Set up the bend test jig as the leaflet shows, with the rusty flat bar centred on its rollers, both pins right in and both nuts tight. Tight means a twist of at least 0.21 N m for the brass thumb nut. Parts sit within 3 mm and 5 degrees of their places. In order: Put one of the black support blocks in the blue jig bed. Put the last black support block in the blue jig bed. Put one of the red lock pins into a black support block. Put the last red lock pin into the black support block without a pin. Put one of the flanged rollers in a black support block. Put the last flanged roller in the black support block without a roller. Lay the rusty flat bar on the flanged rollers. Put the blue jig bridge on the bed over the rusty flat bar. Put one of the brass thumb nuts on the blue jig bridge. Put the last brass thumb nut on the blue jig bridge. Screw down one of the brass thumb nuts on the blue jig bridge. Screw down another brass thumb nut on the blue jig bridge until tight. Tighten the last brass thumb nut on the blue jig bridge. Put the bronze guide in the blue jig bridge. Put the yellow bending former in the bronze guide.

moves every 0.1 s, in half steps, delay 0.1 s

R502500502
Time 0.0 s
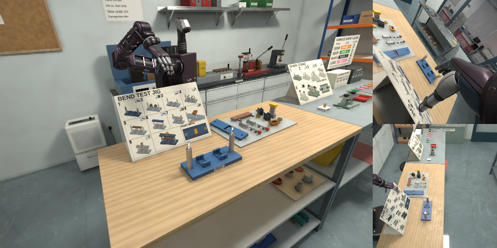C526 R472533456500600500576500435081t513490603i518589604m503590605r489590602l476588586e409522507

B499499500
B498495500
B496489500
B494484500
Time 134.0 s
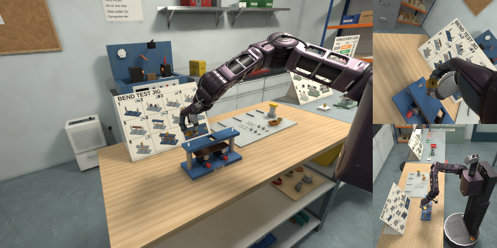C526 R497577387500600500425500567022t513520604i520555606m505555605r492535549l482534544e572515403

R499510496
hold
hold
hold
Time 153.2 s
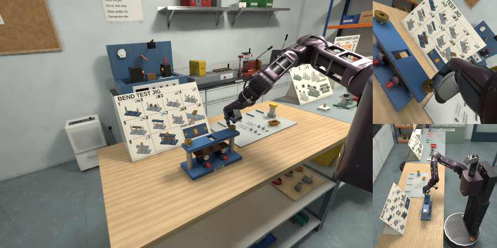C526 R542584414500600501426499567000t518537568i513548607m505537562r492534555l481532550e615517429

R529500490i501492498
R527500480i501491498
R521500471e506492499
R501500467i501493498
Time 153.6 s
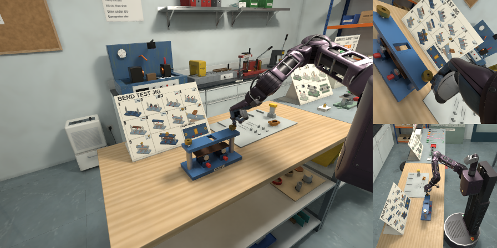C526 R547584411500600501426499567000t518537568i514541605m505537562r492534555l481532550e618517430

R480500471
R468500482i500501500
R465500491
R467500501
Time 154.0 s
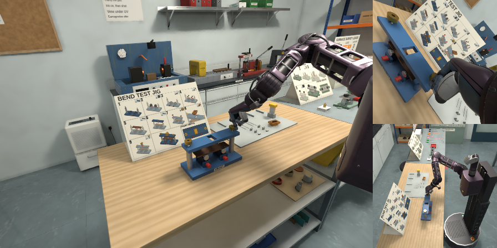C526 R543584407500600501426500567000t518536568i515535603m505537562r492534555l481532550e612516428

R465500509i499507502
R466498523
R474498534i498509503
R500500529i498508503
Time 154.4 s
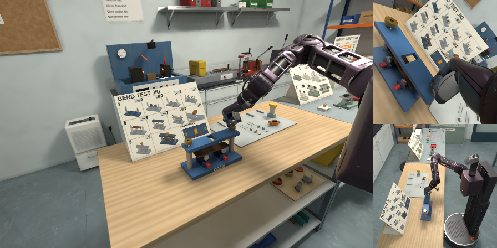C526 R537584410500600501426500567000t518536568i515538604m505537562r492534555l481532550e609517428

R526500515i499504501e528500507
R536498505i500501500e536496507
R533498503i500499500e532498506
R530500498i501495499e530500506
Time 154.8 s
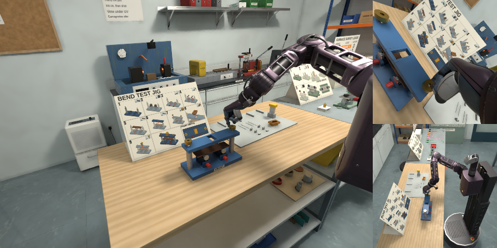C526 R542584413500600501426499567000t518537568i513548607m505537562r492534555l481532550e615517429

R529500492i501493498e521502504
R529500480e517498503
R520500469i501492498
R502500469i501494498
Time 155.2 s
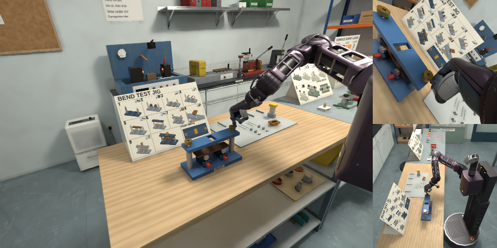C526 R547584411500600501426499567000t518537568i514542605m505537562r492534555l481532550e618516430

R478500474
R468500482
R465500491i500503501
R467500499i499505502
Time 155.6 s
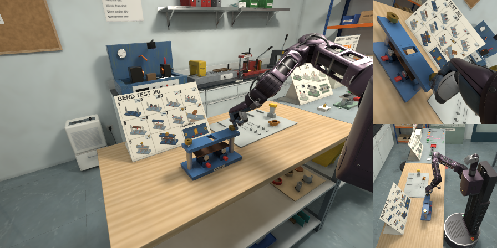C526 R543584407500600501426500567000t518537568i516534602m505537562r492534555l481532550e612516428

R467500507i499507503
R468500521i498509504
R472500532i498510504
R498502529i498509503e513502503
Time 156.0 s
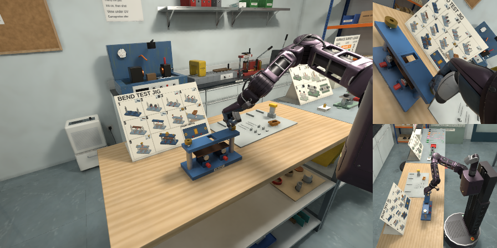C526 R537584410500600501426500567000t518537568i515540604m505537562r492534555l481532550e609517428

R524500518e532498508
R536498507i500500501e538498508
R533498503e534500507
R522500500e519502504
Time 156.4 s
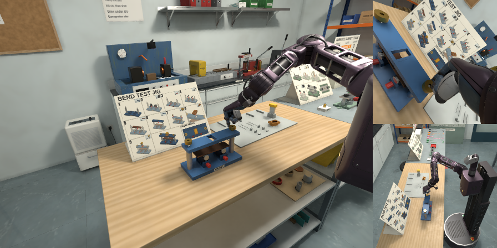C526 R541584414500600501426499567000t518537568i513547606m505537562r492534555l481532550e615517429

Re509500502
Ri501493498
Ri501493498
Ri501492498
R507498493i501492498
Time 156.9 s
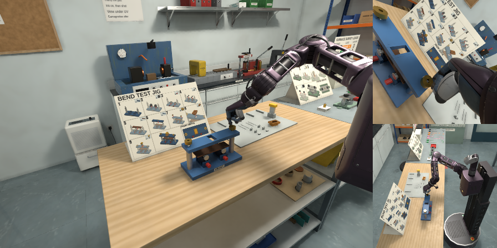C526 R543584414500600501426499567000t518537568i513547606m505537562r492534555l481532550e616517429

R516500491i501491497
R525500485
R527500474i502490497
R512498467
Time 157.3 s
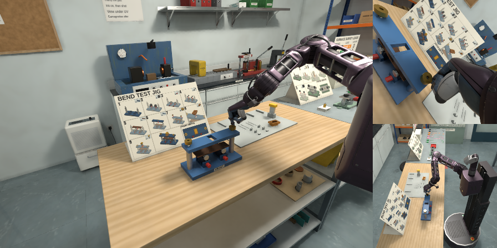C526 R546584413500600501426499567000t518537568i514542605m505537562r492534555l481532550e619517430

R488500470i501494498
R471500477i500501500
R467500486
R469500496i499505502e472494491
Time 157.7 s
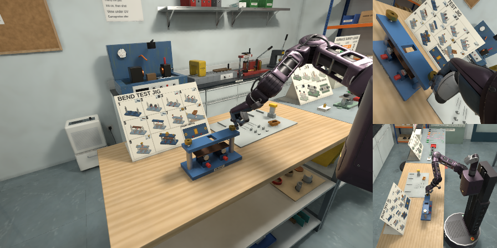C526 R544584408500600501426500567000t518536568i515535603m505537562r492534555l481532550e613517429

R468500502i499506502
R466500515i498507503
R467500529i498509503
R486500533
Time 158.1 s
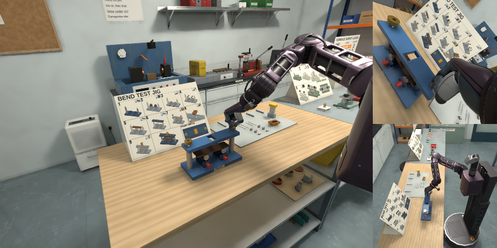C526 R538584408500600501426500567000t518536568i515536603m505537562r492534555l481532550e609517428

R513500524
R533498510i500499500
R535498503
R533500499i501494498
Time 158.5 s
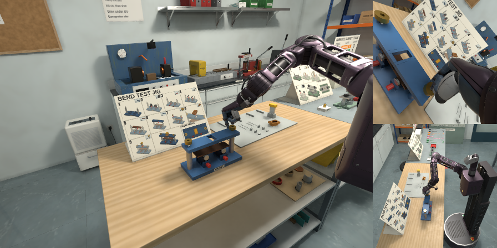C526 R540584413500600501426499567000t518537568i513546606m505537562r492534555l481532550e614517429

R530500496
R530500486i501491497
R525498472i502491497e510492500
R512498467i502491497e495490497
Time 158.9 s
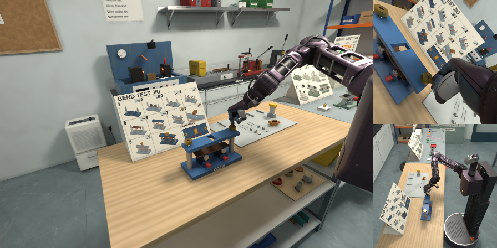C526 R546584413500600501426499567000t518537568i514543605m505537562r492534555l481532550e618517430

R488500470i500498500e474492493
R471500479
R467500486i499503501
R466500495
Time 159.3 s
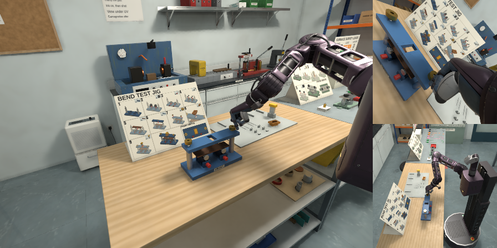C526 R544584408500600501426500567000t518537568i515535603m505537562r492534555l481532550e613516428

R466500503i499506502
R464500515i499507503
R467500529i499508503
R486500533i499507502
